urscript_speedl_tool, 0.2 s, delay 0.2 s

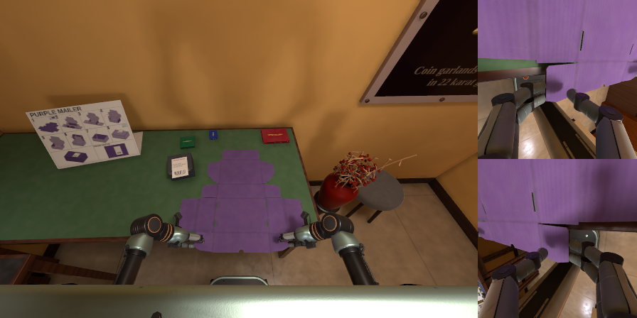R 189 783 178, -51 86 0, 86 51 0, 32, tips 0 -23 145, 12 26 147, -12 26 147. L -169 783 174, 51 86 0, 86 -51 0, 32, tips 0 23 146, 12 -25 147, -12 -26 148. Base. Head 0 53. Camera 817, 0 80 60, 100 0 0

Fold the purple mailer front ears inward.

speedl(in_tool([0.004, -0.089, -0.038, 0.34, 0.00, 0.00]), a=5) # right
rq_move(203) # right
set_thumb([0.000, 0.000, 0.000]) # right
set_index([0.000, 0.000, 0.000]) # right
set_middle([0.000, 0.000, 0.000]) # right
speedl(in_tool([0.000, 0.088, -0.041, -0.33, 0.00, 0.00]), a=5) # left
rq_move(202) # left
set_thumb([0.000, 0.000, 0.000]) # left
set_index([0.000, 0.005, -0.002]) # left
set_middle([0.000, 0.006, 0.002]) # left
set_base([0.000, 0.000, 0.00])
set_head([0.00, 0.00])
